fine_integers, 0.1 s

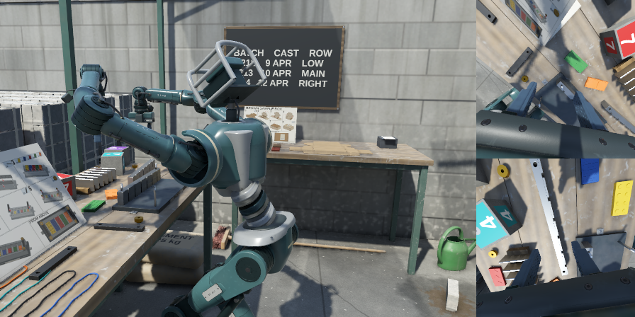R 606 -194 198, -1 0 -100, -91 -41 1, 54. L 402 267 277, 0 0 -100, 79 -62 0, 64. Base. Camera -571 1148 475, 44 -88 -21, -89 -45 2
60604,-19359,19763,26278,-17085,-73,5418,40161,26698,27727,28250,13699,-100,6378,0,0,0

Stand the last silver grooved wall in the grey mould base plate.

60703,-19133,17858,26030,-16848,744,5418,40160,26696,27731,28250,13698,-98,6378,-16,10,2
